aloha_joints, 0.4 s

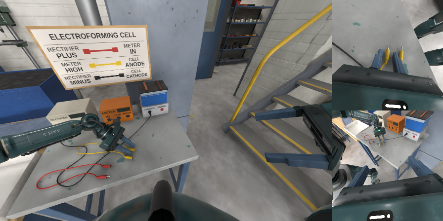R joints -5 52 50 142 -61 90 -21, 275 -241 281, 37 77 -52, 92 -40 7, 110. L joints 64 58 -85 98 -61 59 -78, 413 160 16, -14 -69 -71, -98 20 0, 28. Torso joints 409. Base. Camera 115 -2 488, 77 -2 -63, -3 -100 0
[1.113, 1.010, -1.476, 1.716, -1.072, 1.021, -1.365, 0.25, -0.087, 0.900, 0.871, 2.480, -1.058, 1.576, -0.361, 1.00, 0.409, 0.000, 0.000, 0.000]

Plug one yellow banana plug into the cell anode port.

[1.110, 1.008, -1.476, 1.712, -1.071, 1.020, -1.369, 0.00, -0.087, 0.900, 0.870, 2.480, -1.058, 1.576, -0.361, 1.00, 0.409, 0.000, 0.000, 0.000]
